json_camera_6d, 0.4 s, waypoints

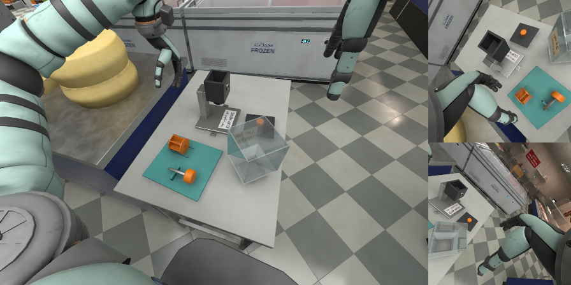R 152 -94 205, 7 60 80, 38 -76 53, 81, tips 13 -10 103, 18 89 104, 3 90 105. L -122 -157 434, -18 91 38, -40 28 -87, 61, tips 13 -2 105, 18 -76 105, 3 -76 105. Base. Head 23 43. Camera 503, -7 -60 -80
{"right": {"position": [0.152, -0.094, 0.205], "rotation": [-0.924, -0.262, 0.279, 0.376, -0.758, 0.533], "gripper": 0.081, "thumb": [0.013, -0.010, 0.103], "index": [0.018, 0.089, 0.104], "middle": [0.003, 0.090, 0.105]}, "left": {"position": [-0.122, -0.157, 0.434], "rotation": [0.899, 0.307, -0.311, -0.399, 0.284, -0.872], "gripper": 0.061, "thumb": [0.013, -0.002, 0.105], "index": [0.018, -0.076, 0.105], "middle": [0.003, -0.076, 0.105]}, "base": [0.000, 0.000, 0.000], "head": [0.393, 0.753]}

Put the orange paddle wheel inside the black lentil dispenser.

{"right": {"position": [0.152, -0.095, 0.205], "rotation": [-0.924, -0.262, 0.279, 0.376, -0.758, 0.532], "gripper": 0.081, "thumb": [0.013, -0.010, 0.103], "index": [0.018, 0.089, 0.104], "middle": [0.003, 0.090, 0.105]}, "left": {"position": [-0.113, -0.097, 0.518], "rotation": [0.899, 0.307, -0.312, -0.400, 0.285, -0.871], "gripper": 0.028, "thumb": [0.013, -0.020, 0.105], "index": [0.018, -0.058, 0.106], "middle": [0.004, -0.057, 0.105]}, "base": [0.000, 0.000, 0.000], "head": [0.393, 0.753]}
